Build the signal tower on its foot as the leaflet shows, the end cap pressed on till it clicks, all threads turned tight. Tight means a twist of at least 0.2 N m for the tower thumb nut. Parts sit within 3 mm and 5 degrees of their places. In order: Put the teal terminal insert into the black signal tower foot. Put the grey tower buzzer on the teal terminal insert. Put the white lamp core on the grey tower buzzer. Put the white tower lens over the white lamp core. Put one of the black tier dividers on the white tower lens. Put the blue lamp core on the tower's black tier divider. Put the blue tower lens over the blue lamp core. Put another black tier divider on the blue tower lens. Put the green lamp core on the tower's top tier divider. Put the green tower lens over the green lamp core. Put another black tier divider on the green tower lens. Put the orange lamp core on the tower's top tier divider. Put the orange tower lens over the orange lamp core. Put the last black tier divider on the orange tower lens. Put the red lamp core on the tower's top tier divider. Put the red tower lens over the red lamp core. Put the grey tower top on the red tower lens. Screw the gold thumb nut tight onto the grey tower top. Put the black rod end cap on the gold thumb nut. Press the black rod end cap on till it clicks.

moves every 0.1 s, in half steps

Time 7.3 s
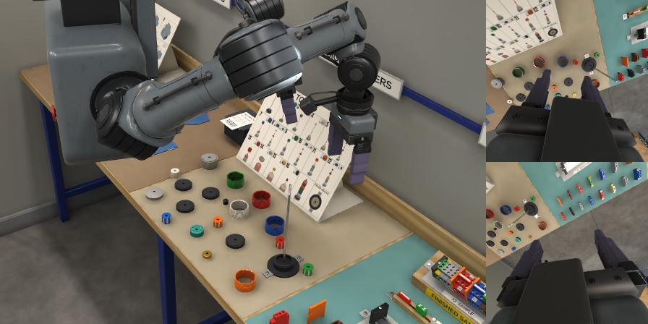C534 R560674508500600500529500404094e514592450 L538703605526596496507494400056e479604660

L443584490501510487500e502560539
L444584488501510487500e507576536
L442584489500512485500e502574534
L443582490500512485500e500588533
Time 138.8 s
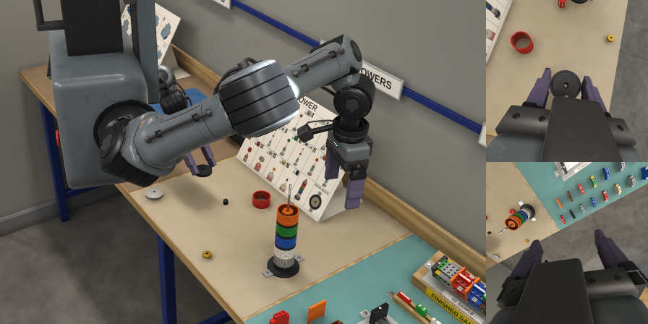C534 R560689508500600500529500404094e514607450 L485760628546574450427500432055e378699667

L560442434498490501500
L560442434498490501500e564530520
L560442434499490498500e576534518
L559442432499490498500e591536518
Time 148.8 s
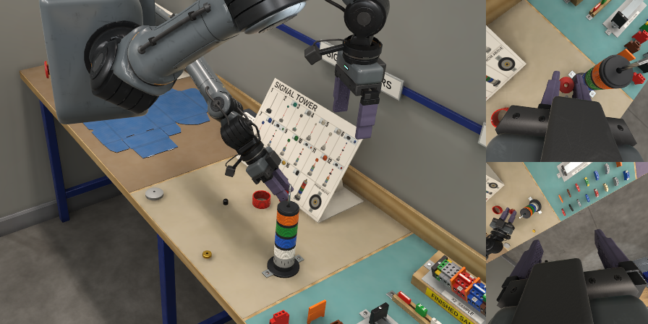C534 R560648508500600500529500404094e514566451 L541747583564573477467500406026e460670665

R500462500e500460500 L500462500e500460500
R500462500e500460500 L500460500e500460500
R500460500e502462499 L500460500e500460500
R500466500e502464499 L500466500e499462498
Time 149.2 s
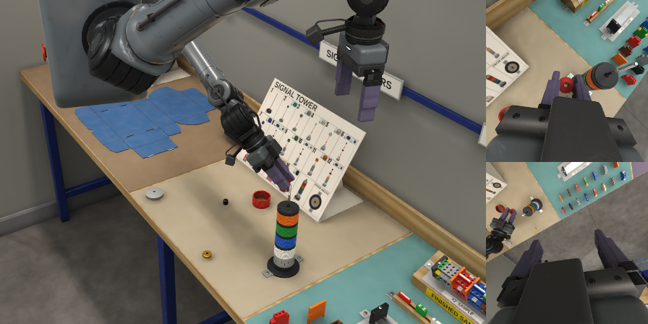C534 R560639508500600500529500404094e514557450 L541738583564573477467500406026e460661665

R500476500e504468498 L500476500e500466496
R500486500e504480498 L500486500e501480497
hold
hold
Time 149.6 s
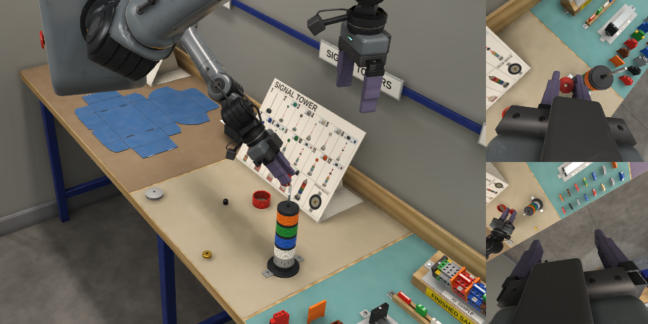C534 R560635508500600500529500404094e514553450 L541735583564573477467500406026e460657665

hold
hold
hold
L499488498
L499474494
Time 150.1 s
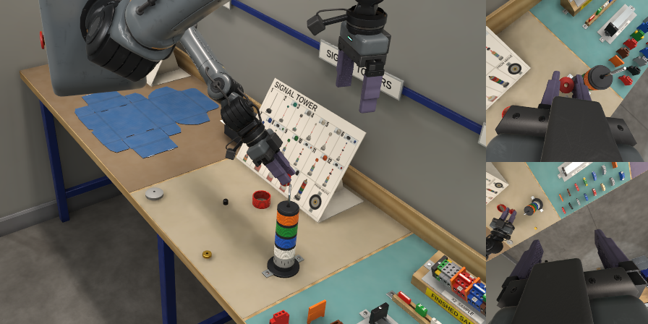C534 R560635508500600500529500404094e514553450 L541734583564573477467500406026e460656665

L501452488
L503434481
L503432472e517488499
R500500500 L502442460e524494489
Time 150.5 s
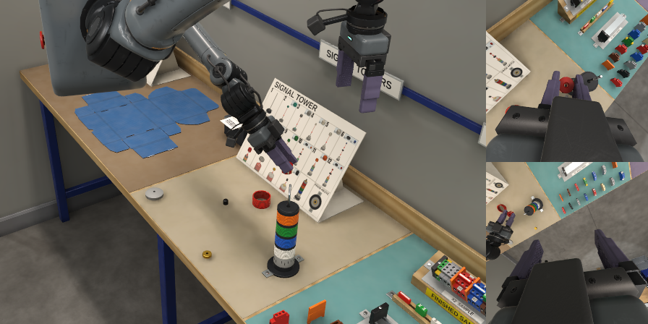C534 R560635508500600500529500404094e514553450 L541721579564573477467500406026e462654666

L503464448e528508474
L502490442e527518464
L501504445e524520461
L501508453e521516464
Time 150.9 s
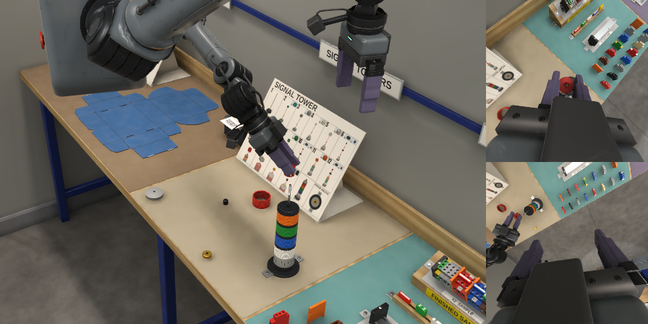C534 R560635508500600500529500404094e514553450 L542717567564573477467500406026e468657659

L500510467
L502506479
hold
hold
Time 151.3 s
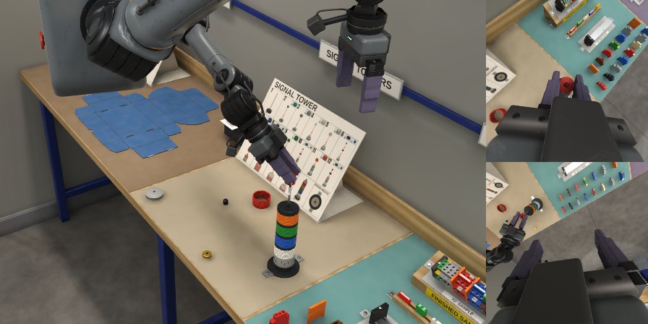C534 R560635508500600500529500404094e514553450 L542718562564573477467500406026e470659655

L500500500
hold
hold
L500506500
L500514500
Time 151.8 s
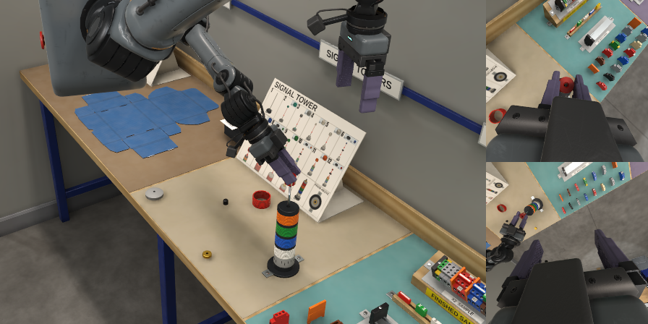C534 R560635508500600500529500404094e514553450 L542719562564573477467500406026e470659655

L500522500
L501530502
L498548501
L499558498499500498500e504508485
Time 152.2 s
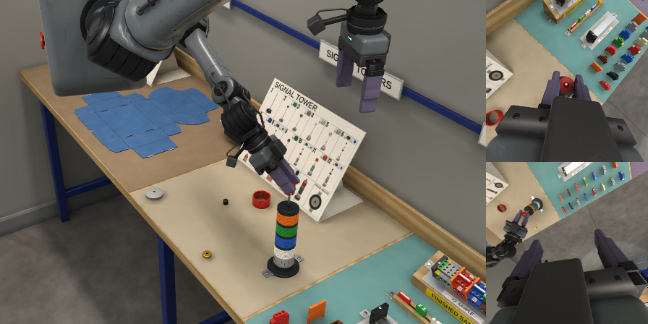C534 R560635508500600500529500404094e514553450 L542726562564573477467500406026e470660653

L499554498e506506484
L497542499
L498528501
L498516501501500502514
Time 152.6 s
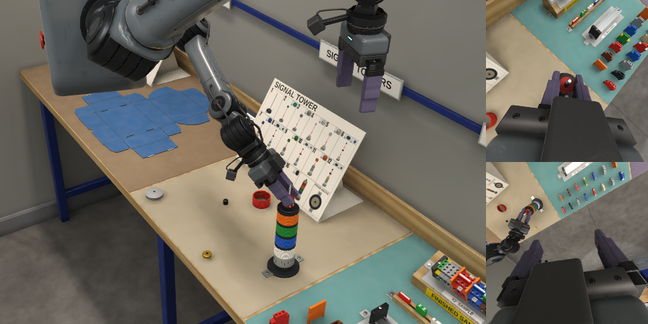C534 R560635508500600500529500404094e514553450 L542736562565573477467500406026e470662651

L497508499
L499504498500500500500
hold
L500498500
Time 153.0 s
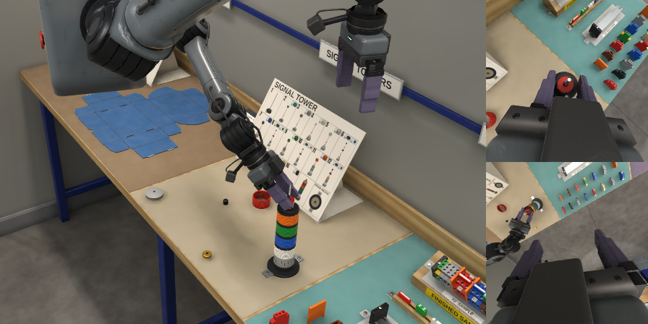C534 R560635508500600500529500404094e514553450 L542737562565573477467500406040e470662650

hold
hold
hold
L489500505500500500532
L472500510
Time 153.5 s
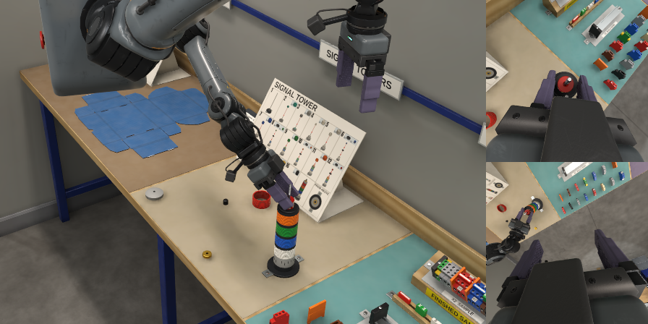C534 R560635508500600500529500404094e514553450 L541737563565573477467500406040e470662651

L447504524
L434510538e471490542
L444526560e468484545
L465542579e465484544
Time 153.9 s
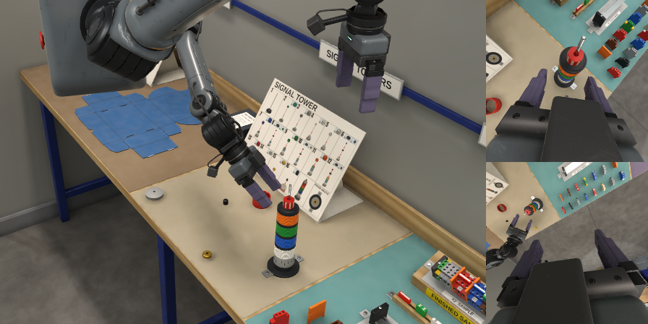C534 R560635508500600500529500404094e514553450 L529740571565573478467500406072e464660659

L485554588e466486537
L495558592e472488530
L502558591e476490524
L502558591e478494519
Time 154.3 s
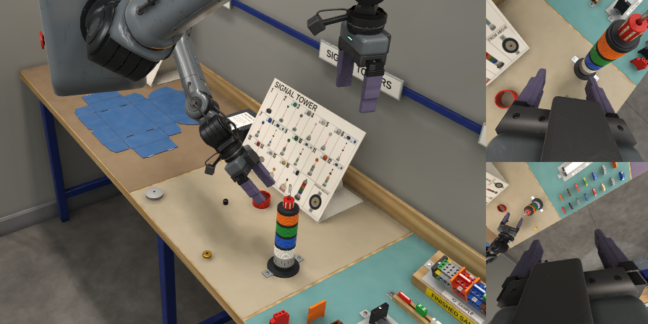C534 R560635508500600500529500404094e514553450 L527752591565573477467500406072e457657666

L503558591e480496513
L503558591e484500509
L502558591e487502506
L501558590e490506498
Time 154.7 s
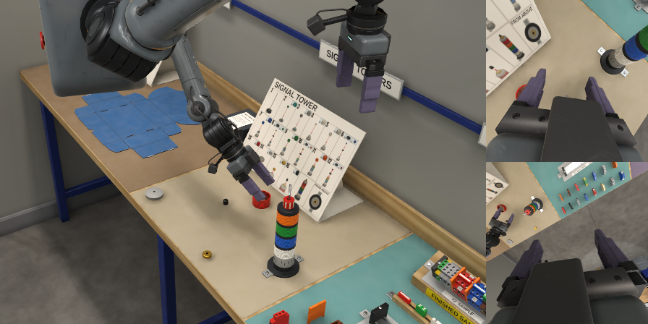C534 R560635508500600500529500404094e514553450 L528765611565573477467500406072e453657668

L502554582e494512492
L502552574e496516486
L499546557e499520483
L502538543
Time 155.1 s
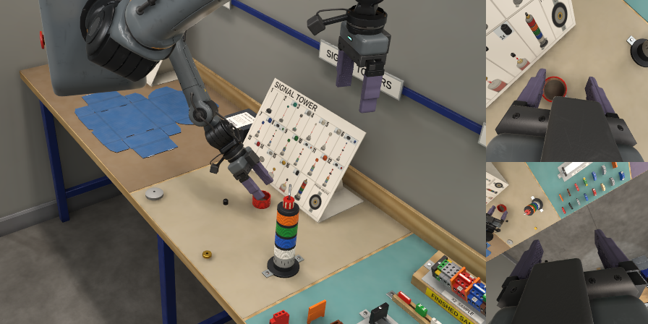C534 R560635508500600500529500404094e514553450 L529777628565573477467500406072e452660666

L501528526
L500518515
hold
hold
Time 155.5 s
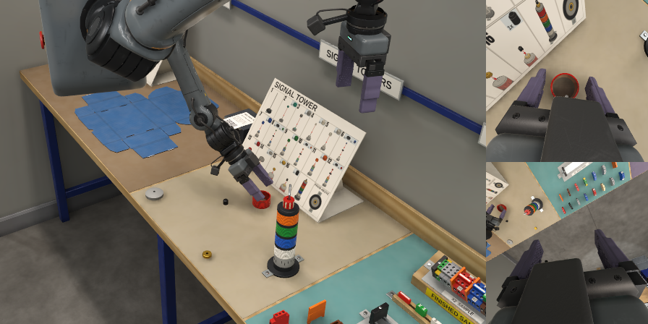C534 R560635508500600500529500404094e514553450 L529781632565573477467500406072e453663663

L499500498
hold
L498502501
L498508501
L496516500
